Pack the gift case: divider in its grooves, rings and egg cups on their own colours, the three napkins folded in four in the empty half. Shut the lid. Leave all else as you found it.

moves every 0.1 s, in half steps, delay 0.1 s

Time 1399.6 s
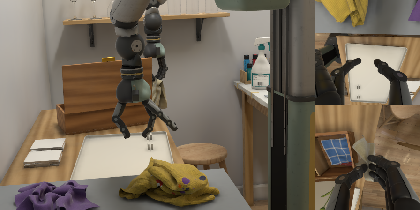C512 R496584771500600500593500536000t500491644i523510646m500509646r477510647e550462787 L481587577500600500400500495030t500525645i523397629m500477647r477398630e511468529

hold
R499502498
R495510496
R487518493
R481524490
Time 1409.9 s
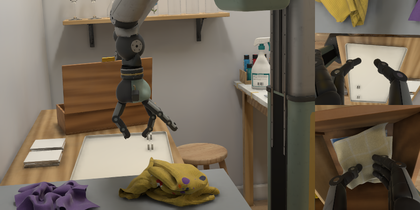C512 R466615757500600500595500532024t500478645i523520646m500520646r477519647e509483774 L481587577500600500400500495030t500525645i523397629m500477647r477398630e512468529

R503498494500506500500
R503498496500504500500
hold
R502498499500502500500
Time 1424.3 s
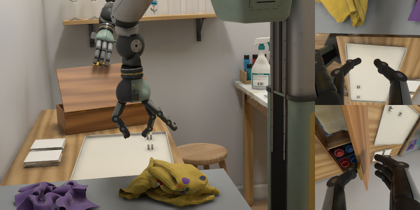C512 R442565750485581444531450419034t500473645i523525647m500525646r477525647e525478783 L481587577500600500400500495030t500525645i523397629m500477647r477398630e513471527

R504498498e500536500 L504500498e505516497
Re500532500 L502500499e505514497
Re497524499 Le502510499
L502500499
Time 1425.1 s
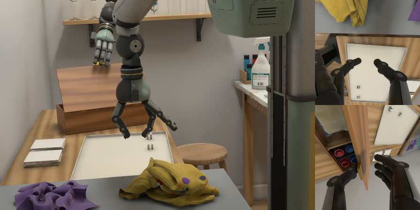C512 R442565750485581444531450419033t500474645i523525647m500525646r477525647e526486783 L481587577500600500400500495030t500525645i523397629m500477647r477398630e515475526

R502500499t500499500i500502500m500502500r500502500
R503500501498500501500t500494500i500506500m500506500r500505500
R502502504496500502500t500489500i500509500m500509500r500509500
R500506509496502502500t500488500i500508500m500508500
R498510513496504502500t500489500
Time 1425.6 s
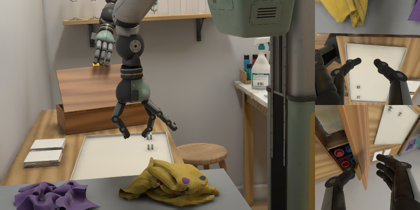C512 R441565750484580443531449420046t500467645i523531647m500531647r477531647e526486783 L481587577500600500400500495030t500525645i523397629m500477647r477398630e515475526

R497512515495502503500m500503500
R497514515495502503500
R495516516495504503500
R496518518495504503500t500501499r500501500
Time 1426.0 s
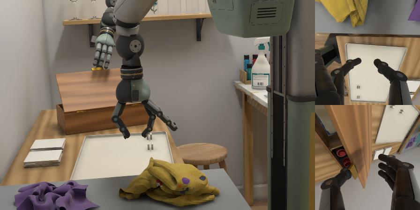C512 R440569754482578440530446421059t500458645i523534647m500535646r477534647e526487783 L481587577500600500400500495030t500525645i523397629m500477647r477398630e515475526

R495522521495504503500t500502499
R497522520495504503500t500503500
R496522518494502506500t500504500
R495524516494502506500t500504500
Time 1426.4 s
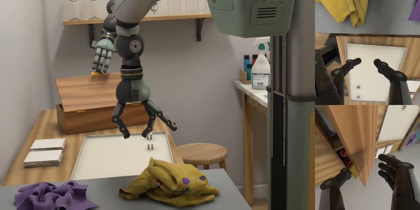C512 R438574759478575437529443423058t500459645i523535647m500535646r477535647e524489782 L481587577500600500400500495030t500525645i523397629m500477647r477398630e515475526

R495526516495504503500t500504500
R497526515495504503500t500504500
R499526514495504503500t500504500
R498526513495504503500
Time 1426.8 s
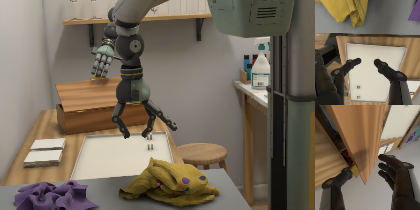C512 R437580762475571434529440425055t500462645i523535647m500535646r477535647e521492781 L481587577500600500400500495030t500525645i523397629m500477647r477398630e515475526

R498526513495504503500t500503500
R498526510495504503500
R500522509
R499518507497502504500
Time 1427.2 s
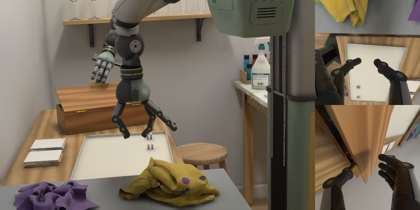C512 R436586765473568432528438427053t500464645i523535647m500535646r477535647e518495780 L481587577500600500400500495030t500525645i523397629m500477647r477398630e515475526

R501514506
R502510504498502501500
R501506502
Rt500501500
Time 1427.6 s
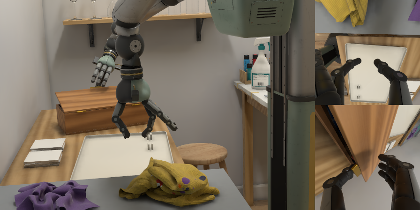C512 R435589767471566431528437428053t500464645i523535647m500535646r477535647e517498779 L481587577500600500400500495030t500525645i523397629m500477647r477398630e515475526

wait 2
Rt500500501
hold
R504496498
Rt500501500
R503496496
Rt500501499
hold
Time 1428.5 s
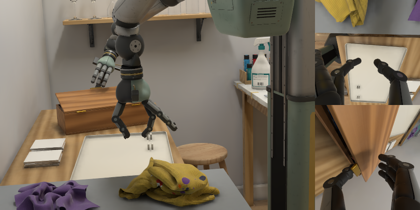C512 R435590767471566431528437428054t500463645i523535647m500535646r477535647e517498779 L481587577500600500400500495030t500525645i523397629m500477647r477398630e515475526

hold
R502500499
R503506501
R502510504
R502512504
R500514504
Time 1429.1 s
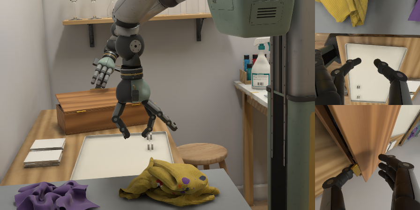C512 R435591767471566431528437428054t500463645i523535647m500535646r477535647e516499778 L481587577500600500400500495030t500525645i523397629m500477647r477398630e515475526

R501514502
R501514502
R503514501
R504512498
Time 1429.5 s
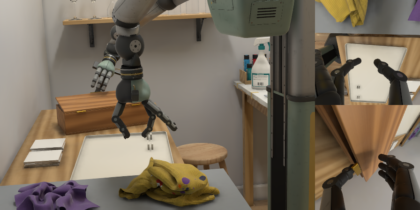C512 R435595768471566431528437428054t500463645i523535647m500535646r477535647e513502776 L481587577500600500400500495030t500525645i523397629m500477647r477398630e515475526

R504510498
R502510499t500502500
R504508498
R504508498
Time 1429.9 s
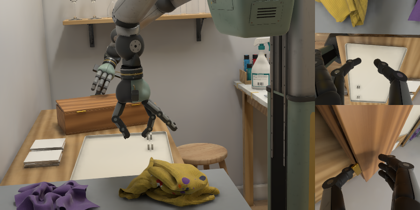C512 R435598769471566431528437428054t500463645i523535647m500535646r477535647e512504775 L481587577500600500400500495030t500525645i523397629m500477647r477398630e515475526

R504506498500502500500
R504504498
R504502498
hold
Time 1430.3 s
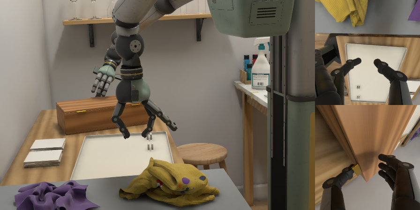C512 R435600769471566431527436428054t500463645i523535647m500535646r477535647e512506775 L481587577500600500400500495030t500525645i523397629m500477647r477398630e515475526

hold
hold
R503496501t500498500i500504500m500504500r500503500
R501496506t500493500i500507500m500507500r500507500
R500498513t500488499i500510500m500510500r500510500
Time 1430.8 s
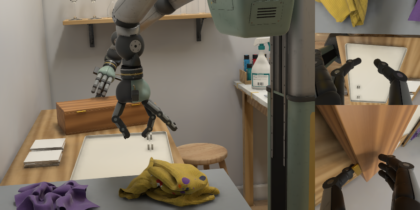C512 R435600769471566431527436428054t500463645i523535647m500535646r477535647e511506774 L481587577500600500400500495030t500525645i523397629m500477647r477398630e515475526

R501498518t500487500i500511500m500511500r500512500
R501494522t500487500i500512500m500512500r500512500
R503486523503498501500i500509500m500509500r500509500
R510476522507498501500t500494500i500506500
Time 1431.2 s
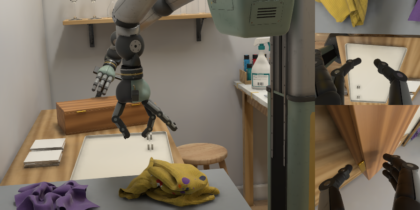C512 R434600773471566431527436428078t500451645i523547647m500547647r477548647e508508772 L481587577500600500400500495030t500525645i523397629m500477647r477398630e515475526

R515464524512498501500
R521456523515496499500
R524450523517494498500
R530446527519494497500
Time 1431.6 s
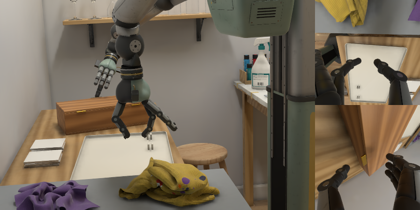C512 R437594779472571436529442424089t500446645i523553647m500552647r477552647e511500775 L481587577500600500400500495030t500525645i523397629m500477647r477398630e515475526

R536444533520494496500
R542440536520494496500
R544438535521494493500
R546438534521494493500
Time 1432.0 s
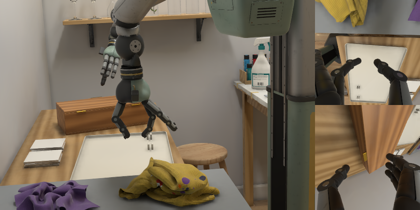C512 R443582786476581446531454417089t500446645i523553647m500552647r477553647e518490780 L481587577500600500400500495030t500525645i523397629m500477647r477398630e515475526

R546438534522494495500
R546438534524494494500
R542444532521494493500
R527462522513496495500
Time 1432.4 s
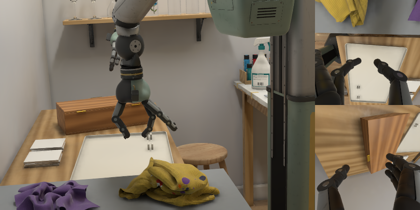C512 R453570795481590460533467411089t500446645i523553647m500552647r477553647e527487784 L481587577500600500400500495030t500525645i523397629m500477647r477398630e515475526

R514482509505498497500
R505490502504498498500
R504492503e495494498
R506490503502500499500e497494499
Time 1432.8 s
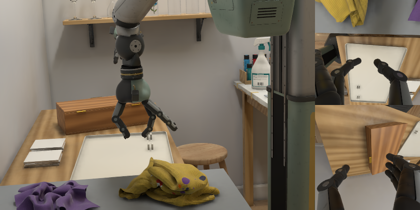C512 R457565798484592465534472410089t500446645i523553647m500552647r477553647e529486784 L481587577500600500400500495030t500525645i523397629m500477647r477398630e515475526

R508490502502500499500e500494500
R507492501e500494500
R504492500502500499500e497494499
Re496496497
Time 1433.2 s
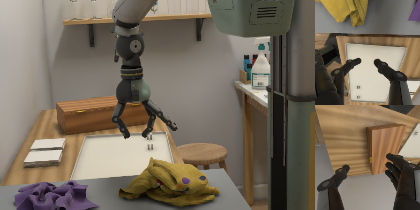C512 R458563799485593467534473410089t500446645i523553647m500552647r477553647e530485784 L481587577500600500400500495030t500525645i523397629m500477647r477398630e515475526

hold
hold
hold
hold
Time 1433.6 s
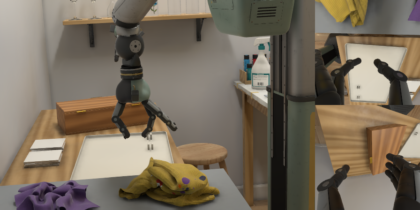C512 R458563799485593467534474410089t500446645i523553647m500552647r477553647e530484784 L481587577500600500400500495030t500525645i523397629m500477647r477398630e515475526

hold
hold
hold
hold
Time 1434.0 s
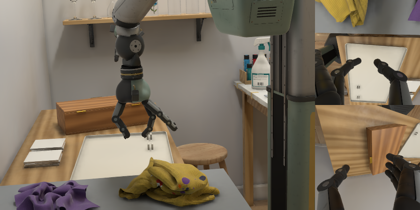C512 R458563799485593467534474410089t500446645i523553647m500552647r477553647e530484784 L481587577500600500400500495030t500525645i523397629m500477647r477398630e515475526

hold
hold
hold
hold
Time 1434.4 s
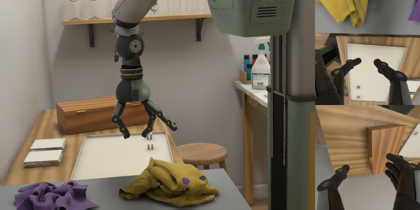C512 R458563799485593467534474410089t500446645i523553647m500552647r477553647e530484784 L481587577500600500400500495030t500525645i523397629m500477647r477398630e515475526

done
